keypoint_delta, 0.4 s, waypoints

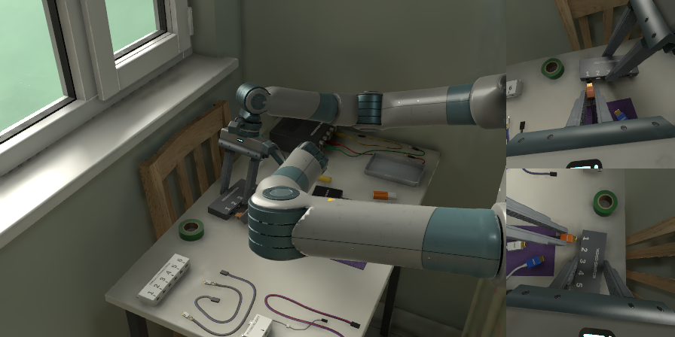R -57 860 1147, -19 94 -28, -83 0 56, 60. L -22 857 1058, -51 81 30, 51 1 86, 19. Camera 1683, -1 56 83, 100 1 0

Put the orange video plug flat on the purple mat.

R500500501491501505508500494 L503501497489499485508499518
